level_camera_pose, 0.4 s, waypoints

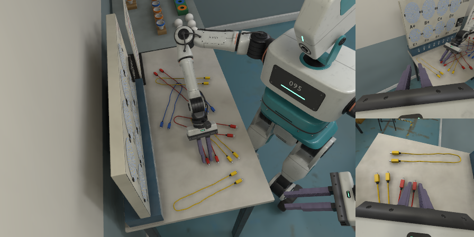R 50 1069 542, 14 82 -56, -97 0 -25, 23. L 266 780 251, -85 50 14, 17 0 99, 24. Base. Camera 1087, -6 81 59, 100 8 0
R512767385514582444403500475023 L566695313415550514517500599024 B500500500

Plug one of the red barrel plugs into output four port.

R512767386514582444403499475000
